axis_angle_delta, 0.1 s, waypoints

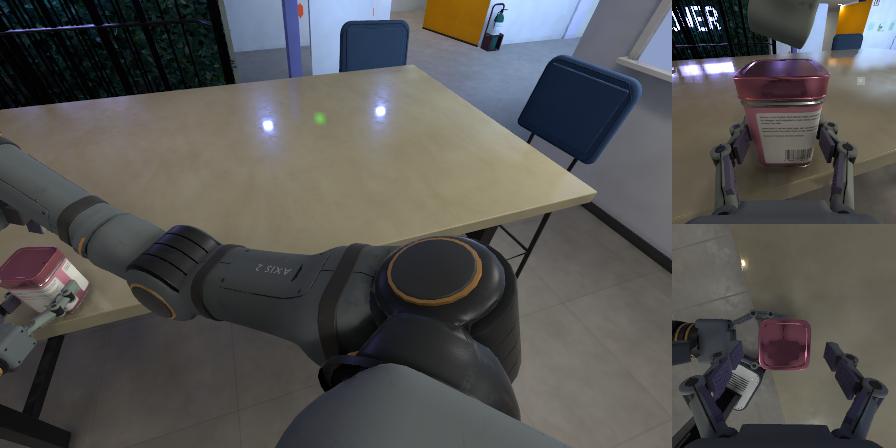R 731 -125 140, 29 17 -94, 49 -87 -1, 101. L 727 -117 48, 50 -86 -14, -87 -50 -1, 73. Camera 94 -73 550, 33 -63 -70, -89 -46 0

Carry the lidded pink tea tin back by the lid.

right position: -0.1 -0.1 -1.2; rotation: -0.66 -0.74 -0.13 0.7
left position: 0.0 0.0 0.0; rotation: 0.93 0.00 -0.38 0.6; gripper: 6.3
